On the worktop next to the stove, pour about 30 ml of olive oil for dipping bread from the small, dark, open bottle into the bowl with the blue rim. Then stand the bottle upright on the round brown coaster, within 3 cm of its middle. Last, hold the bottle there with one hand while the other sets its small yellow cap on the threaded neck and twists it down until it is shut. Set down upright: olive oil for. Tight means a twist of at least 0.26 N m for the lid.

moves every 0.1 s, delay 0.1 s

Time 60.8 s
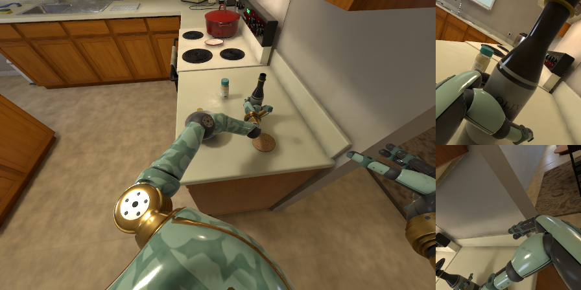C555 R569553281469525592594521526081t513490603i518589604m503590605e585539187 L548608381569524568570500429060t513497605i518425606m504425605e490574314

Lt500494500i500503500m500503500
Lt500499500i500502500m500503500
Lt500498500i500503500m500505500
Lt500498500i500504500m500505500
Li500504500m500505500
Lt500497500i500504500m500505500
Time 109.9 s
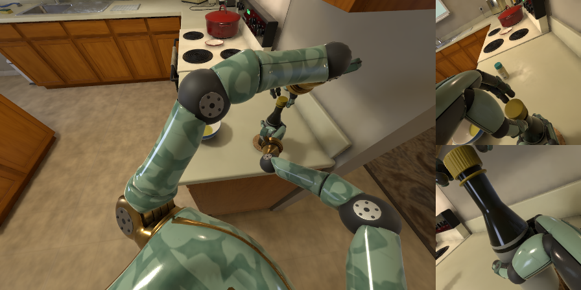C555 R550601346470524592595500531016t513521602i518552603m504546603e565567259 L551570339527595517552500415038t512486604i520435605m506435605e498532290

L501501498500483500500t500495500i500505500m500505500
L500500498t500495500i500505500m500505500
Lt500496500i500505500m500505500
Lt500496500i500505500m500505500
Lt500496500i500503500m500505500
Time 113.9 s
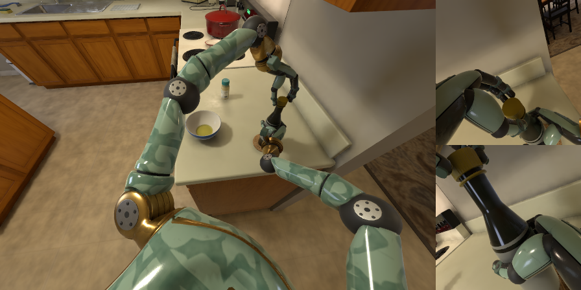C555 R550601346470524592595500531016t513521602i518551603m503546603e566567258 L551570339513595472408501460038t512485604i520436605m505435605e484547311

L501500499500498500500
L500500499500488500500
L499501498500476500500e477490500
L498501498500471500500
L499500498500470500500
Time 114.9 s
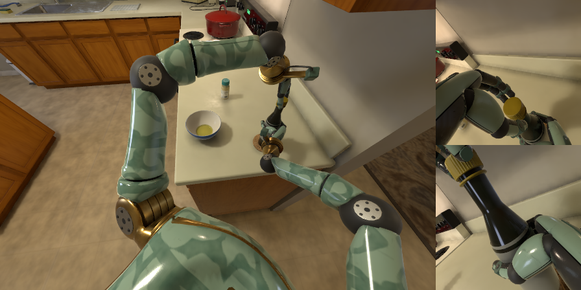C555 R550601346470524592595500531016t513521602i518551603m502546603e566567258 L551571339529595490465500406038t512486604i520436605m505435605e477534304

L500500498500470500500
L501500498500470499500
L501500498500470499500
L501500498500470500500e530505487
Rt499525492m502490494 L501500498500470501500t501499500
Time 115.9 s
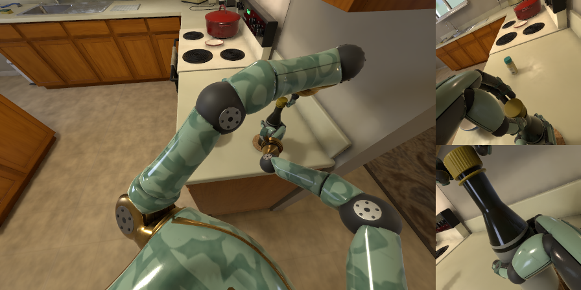C555 R549601346470524592595501531015t513521602i518551603m506546602e565567258 L551570339525595520561501421030t513482604i520439605m505438605e503535288

Li500504500m500504500
Lt500497500i500504500m500504500
Lt500501500i500499500m500504500
Lt500499500i500501500m500499500
Lt501487497i499507498m500504498
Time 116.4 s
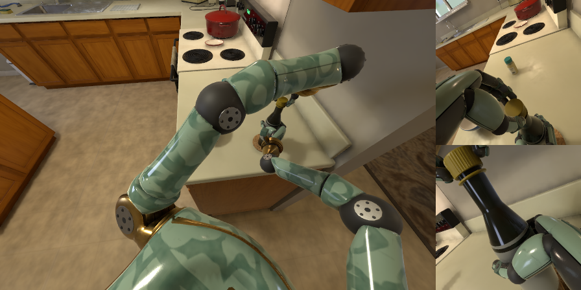C555 R550601346470524592595501531015t513521602i518551603m506546602e565567258 L551570339525595520561501421026t513481605i520442605m505443605e504535288

Lt502474492i498513497m500510496
L500501499500502500500m500511496
L499501500500512500500t502476491i498513496m500511496
L498501501500522500500t503476491i499514496m500512496
L498501501500527500500t503475491e471489513
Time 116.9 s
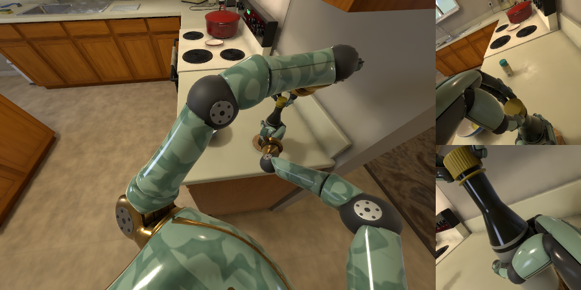C555 R549601346470524592595501531015t513521602i518551603m506546602e565567258 L551571339527595516550501414022t513478604i520443605m505443604e501533289

L499501501499529500500t503473489i498515495m500513495
L500501501499529500500t503471488i497515495m499514495
L500501500500529500500t503469487i497516494m499515494
L500501500500528500500t503468486i498517494
Rt500525492m498491495 L500501500500528500500
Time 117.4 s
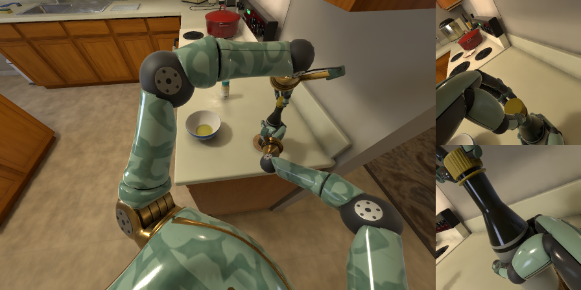C555 R550601346470524592595501531015t513521602i518551603m506546602e566567258 L551570339531595500499501400022t515478604i519443605m504444604e485529295

L501501500500529500500t500468485
L501501500500527500500
L501501499499517500500
Rm502491496 Lt495468486i498518494
hold
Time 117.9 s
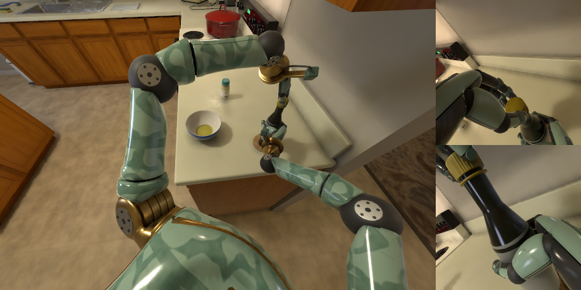C555 R550600346471524593595500530015t513521602i518551603m502546602e566567258 L551570339529595488459501409021t520477604i520443605m504445604e477534303

hold
L501501498499510500500t493468485m501513495
L501501498499518500500
L501501499499514500500
Lt492467485
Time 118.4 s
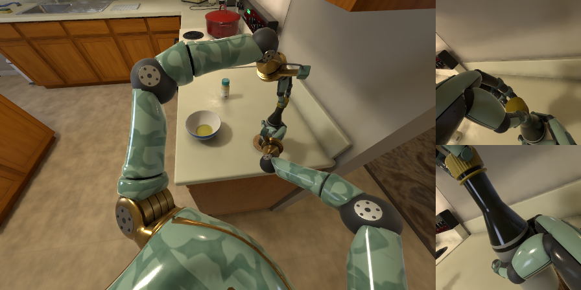C555 R550601346471524593595500530015t514521602i518551603m504546603e566567258 L551570339527595484446501416021t519478604i521443605m505445604e476536305

hold
Lt492467485m500512495
Rt499519495i499489496m500493496 Lt497475491i498514496m500509497
R498503499t499507499i500496499m500497499 Lt497491498i499505499m500503499
R498501499t500499500i500501500m500501500 Lt501501500i500499500m500499500
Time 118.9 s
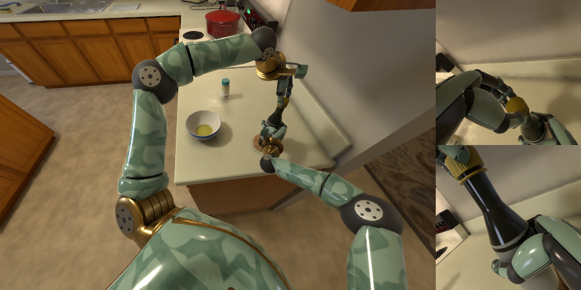C555 R550601346471524593595500530015t514521602i518551602m505546603e566567258 L551570339527595483444501417022t518478605i521443605m504445604e476537306

Rt500498500i500502501m500502500 Lt500502500i500498500m500497500
Rt500498500i500503501m500503500 L500501497t500503500i500497500m500496501
Rt499497500i500503500m500504500 Lt499503500i500496500m500495501
Rt498488501i500515501m500517501 Lt497511500i500489500m501486501
Rt498480502i500525501m500527502 Lt496509500i500492500m501488501
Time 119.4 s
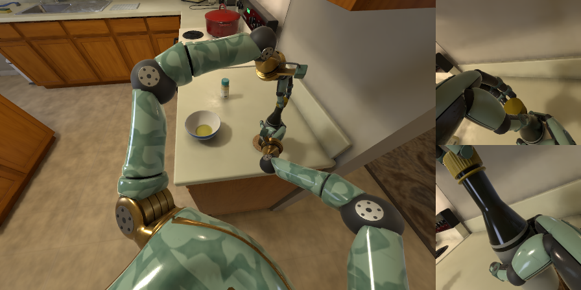C555 R549601345470524592595500531025t515516602i519557603m505550603e565566257 L551570338526595482443500418030t519482605i521439606m504441605e474537305

Rt499479501i499531500m499525502 Lt495507500m501492500
Rt499488501i499517501m499520501
Ri499504500 Lt498500500
hold
Rt500497500i500501500m500506500
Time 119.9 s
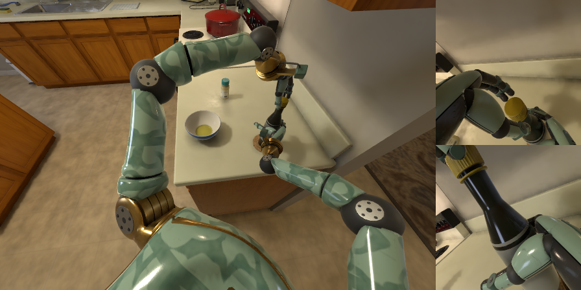C555 R549601345470524592595500531075t512495604i518584605m504581606e565566257 L551570338526595482443500418047t514490605i521432606m505431605e474536305

R502501495t500496499i500504499m500506499 L500497498t499500500
R503501491i500504500 L499493498501500500500t499502500i499498500m500499500
R505498484i500502500 L497488497503500500500e501501501
R507496477t500498499i500502499m500502500 L492484497505501500500t500504499i500496499m500496500
R508495472 L484483498508501499500
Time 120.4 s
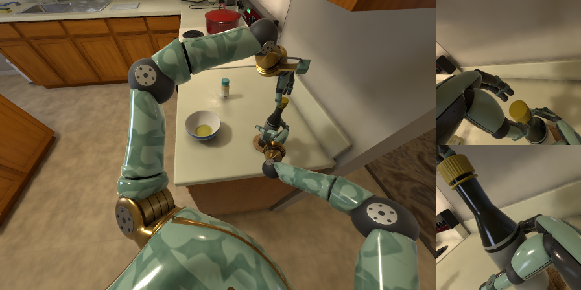C555 R551601340470524592595500531081t512492604i518588605m504588605e568565255 L550567338526595485443503418049t513491605i520430606m505430605e474536304

R510493469t501498500m500502501 L477483499512501499500t500504500i500496500m500495500
R512488468i500503499m500501500 L471485500516501499500t500504500i500496500
R515484469 L468487500518501498500
R519477470e523483473 L467488499518502498500t500504500i500496500m500496500
R523472471 L468489499518502499500e467510498
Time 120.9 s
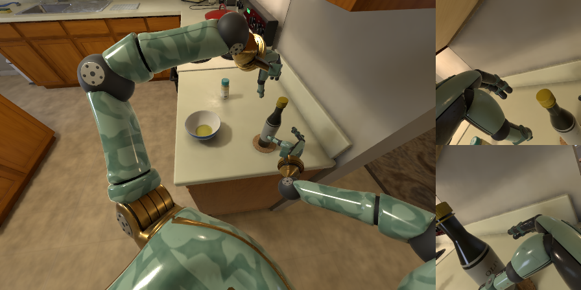C555 R558594325470524592595500531081t513489603i518588605m504589605e578557247 L536558340529595511442527423059t513497604i520425605m505425605e459533301

R523471474 L472490500516501499500t500505500i500496500m500495500e471516502
R521473478 L476491500514501499500i500497500e477517503
R515481484 L483494500510501500500e485514503
R509488490 L489497499506500500500e493510503
L495499499e498504502
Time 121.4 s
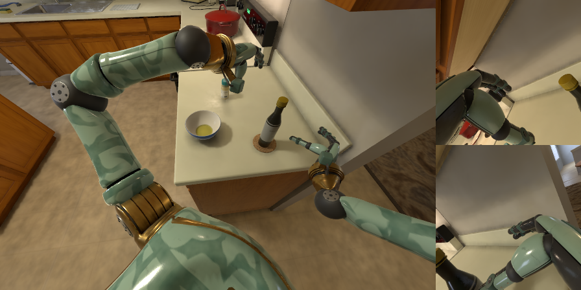C555 R568581314470524592595500531081t513490603i518588605m504589605e588547230 L523553341532589534441546434070t513502604i520420605m505420605e443540301

R502498498 Le502500502
hold
R500500498
hold
hold
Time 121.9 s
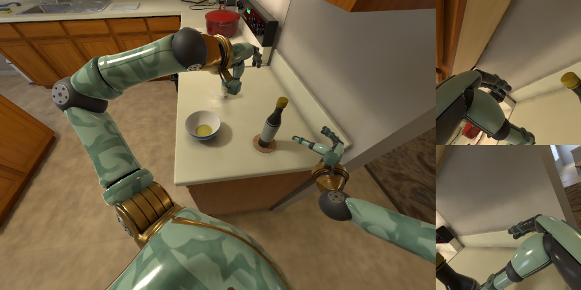C555 R569581314470524592595500531081t513490603i518588605m504589605e588546228 L522553341532588535441547434070t513502604i520420605m505420605e441541301

hold
L500499497
hold
hold
hold
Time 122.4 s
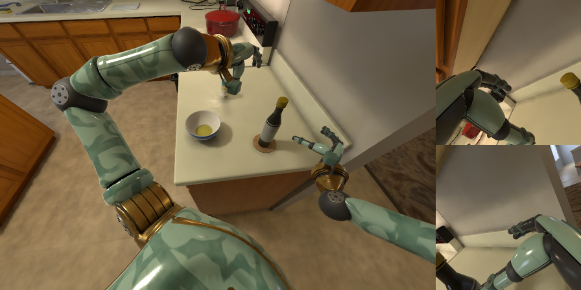C555 R569581314470524592595500531081t513490603i518588605m504589605e588546228 L522553341532588534441547434070t513502604i520420605m505420605e442541301

hold
hold
hold
hold
hold
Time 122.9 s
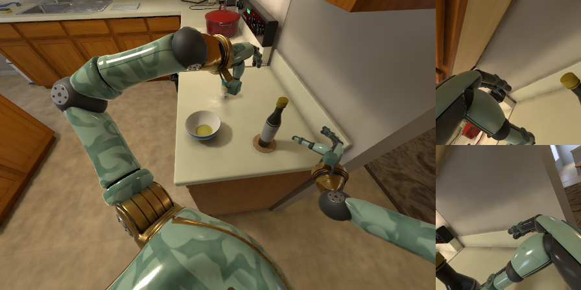C555 R569581314470524592595500531081t513490603i518588605m504589605e588546228 L522553341532588534441547434070t513502604i520420605m505420605e442541301

hold
hold
hold
hold
hold
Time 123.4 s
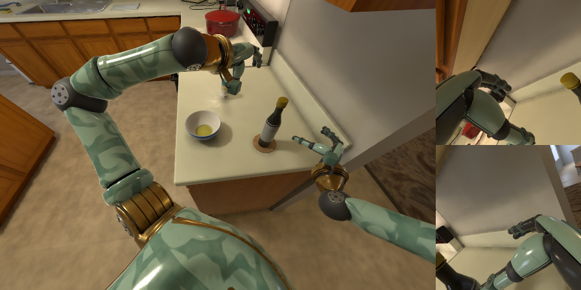C555 R569581314470524592595500531081t513490603i518588605m504589605e588546228 L522553341532588534441547434070t513502604i520420605m505420605e442541301

hold
hold
hold
hold
hold
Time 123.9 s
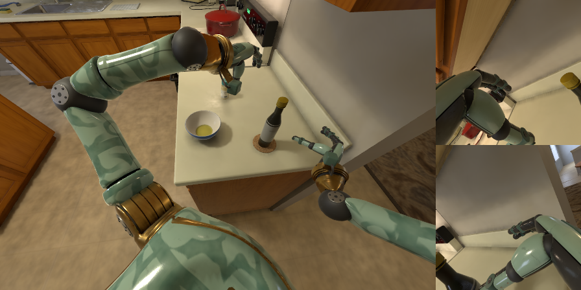C555 R569581314470524592595500531081t513490603i518588605m504589605e588546228 L522553341532588534441547434070t513502604i520420605m505420605e442541301

done
